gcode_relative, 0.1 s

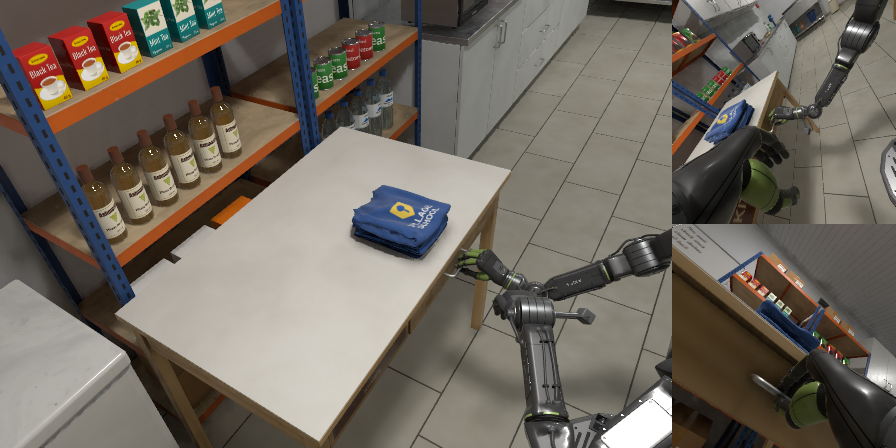R 625 -148 733, 91 -1 -41, 41 2 91, 0, tips 15 37 124, 20 51 125, 3 52 124, -13 54 122, -28 50 109. L 370 133 913, 5 -7 -100, -47 88 -9, 40, tips 14 -20 125, 21 -75 125, 4 -74 125, -13 -75 122, -28 -77 110. Base. Camera 206 924 1872, 49 -59 -64, -82 -57 -10

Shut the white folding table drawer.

T1 G91 G1 X2.2 Y0.0 Z0.1
T2 G91 G1 X0.0 Y0.0 Z0.0 A0.0 B0.0 C0.0 S40.1
